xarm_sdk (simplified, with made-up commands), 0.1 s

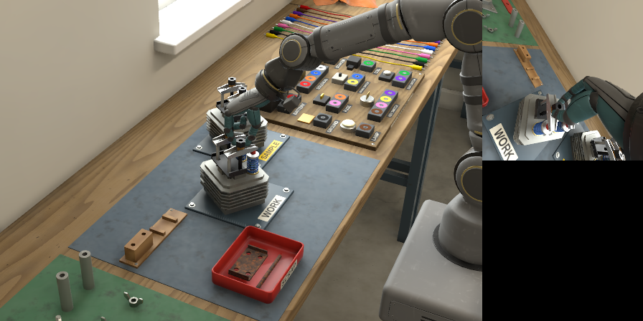R 520 24 155, -1 0 -100, 95 33 -1, 4, tips 12 28 104, 13 52 105, 6 36 55. Base. Camera 9 1082 887, 36 -75 -55, -90 -44 2
arm.set_servo_cartesian([519.7, 23.9, 155.2, -179.6, -0.3, 109.0])
arm.set_gripper_position(39)
arm.move_thumb(12.4, 27.9, 104.0)
arm.move_index(12.8, 51.9, 105.4)
arm.move_middle(5.5, 36.4, 54.7)
base.move(0.0, 0.0, 0.0)

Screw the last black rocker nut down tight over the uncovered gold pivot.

arm.set_servo_cartesian([519.1, 25.4, 155.9, -179.7, 0.3, 86.5])
arm.set_gripper_position(0)
arm.move_thumb(14.2, 41.7, 99.2)
arm.move_index(15.9, 36.3, 99.8)
arm.move_middle(5.5, 36.3, 53.9)
base.move(-0.1, -0.1, 0.0)
